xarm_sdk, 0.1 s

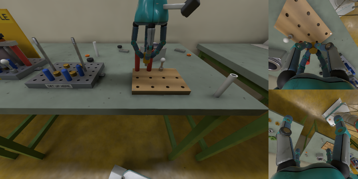R 313 -440 1195, 0 -1 -100, 0 100 -1, 126, tips 0 -73 123, 72 0 123, 0 72 123, -72 0 123. L 435 73 929, 0 -1 -100, -96 -29 0, 16, tips 0 14 123, 14 0 123, 0 -16 123, -16 0 123. Base. Camera 157 26 1029, 71 23 -66, 31 -95 0
right.set_servo_cartesian([313.0, -440.1, 1195.1, -179.4, -0.3, 179.9])
right.set_gripper_position(850)
right.move_thumb(0.0, -72.6, 123.2)
right.move_index(72.4, 0.0, 123.3)
right.move_middle(0.0, 72.4, 123.3)
right.move_ring(-72.4, 0.0, 123.3)
left.set_servo_cartesian([434.6, 73.3, 928.6, -180.0, -0.7, -73.1])
left.set_gripper_position(111)
left.move_thumb(0.0, 13.8, 122.6)
left.move_index(13.8, 0.0, 122.7)
left.move_middle(0.0, -16.0, 123.3)
left.move_ring(-16.1, 0.0, 123.2)
base.move(0.0, 0.0, 0.0)

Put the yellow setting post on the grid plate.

right.set_servo_cartesian([312.8, -440.0, 1195.3, -179.4, -0.2, 179.9])
left.set_servo_cartesian([417.9, 120.2, 937.8, -180.2, -0.4, -73.1])
left.set_gripper_position(14)
left.move_thumb(0.0, 4.3, 117.7)
left.move_index(-1.1, 0.0, 114.8)
left.move_middle(0.0, 1.9, 114.3)
left.move_ring(1.6, 0.0, 114.2)
base.move(-0.2, 0.0, 0.0)
